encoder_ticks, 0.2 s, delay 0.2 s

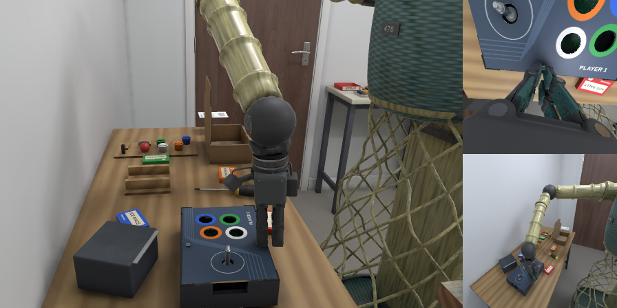R joints 94 -1 56 93 -83 -54 -67, 603 219 80, -7 3 -100, -42 -91 0, 7. Torso joints 818. Base. Camera 894 747 495, -33 -86 -38, -94 35 3
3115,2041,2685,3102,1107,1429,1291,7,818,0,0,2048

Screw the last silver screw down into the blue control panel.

3150,2020,2646,3106,1111,1496,1831,0,815,0,0,2048
